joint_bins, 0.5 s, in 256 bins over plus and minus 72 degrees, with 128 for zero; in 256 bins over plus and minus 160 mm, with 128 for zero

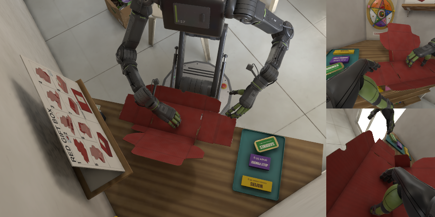R joints 38 18 -39 88 62 -79 -43, 475 -31 856, 2 1 -100, 14 99 1, 80, tips 13 -1 124, 21 94 125, 4 93 125, -13 95 121, -27 92 108. L joints -24 39 18 127 73 -51 20, 367 244 923, 12 -69 -72, -99 -5 -12, 96, tips 15 12 123, 21 -106 124, 4 -106 125, -13 -107 122, -28 -104 102. Torso joints 450. Base. Camera 1025 225 2315, -37 -19 -91, -25 96 -9

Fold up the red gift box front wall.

128 128 128 128 128 128 128 213 130 128 128 128 128 129 128 129 128 128 128 128 128 128 128 105 109 141 127 169 126 106 255 128 128 128 128 128 128 128 128 128 128 128 128 128 128 128 127 128 128 128
